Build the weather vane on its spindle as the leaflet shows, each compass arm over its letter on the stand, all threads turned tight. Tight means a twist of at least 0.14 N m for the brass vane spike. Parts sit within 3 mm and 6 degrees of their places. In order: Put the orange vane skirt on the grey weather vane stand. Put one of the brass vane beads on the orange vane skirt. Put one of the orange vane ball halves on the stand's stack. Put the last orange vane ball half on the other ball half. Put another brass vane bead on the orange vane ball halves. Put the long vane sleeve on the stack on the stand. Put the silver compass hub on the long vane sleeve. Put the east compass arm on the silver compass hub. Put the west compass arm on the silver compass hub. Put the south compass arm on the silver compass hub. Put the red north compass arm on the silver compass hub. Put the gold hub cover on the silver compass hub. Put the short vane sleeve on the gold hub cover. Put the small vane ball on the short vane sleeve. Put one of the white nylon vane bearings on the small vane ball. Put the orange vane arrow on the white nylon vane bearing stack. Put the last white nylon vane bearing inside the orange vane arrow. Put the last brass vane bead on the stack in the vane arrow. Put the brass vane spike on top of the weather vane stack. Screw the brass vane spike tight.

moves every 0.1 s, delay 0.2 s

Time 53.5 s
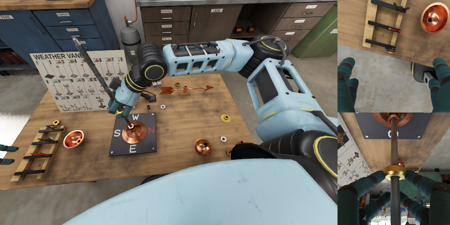C557 R455583302433574492512499401026t518480631i519523631m481509628r481491628e567546320 L372583257500600500594500534112t519566631i519434631m481434631r481566631e382551185

R501550499
R501536499
R501522499t500505499i499490497
R500511499t500502500i500497499
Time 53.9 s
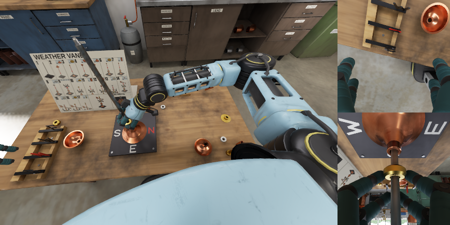C557 R455604302434574491512499401026t518480631i519523631m481509628r481491628e567556320 L372583257500600500594500534112t519566631i519434631m481434631r481566631e382551185

Rt500499500i500501500m500501500r500499500
Rt500497500i500504500m500503500r500497500
Rt500495499i500505500m500506500r500494500
Rt500489500i500511500m500516502r500484502
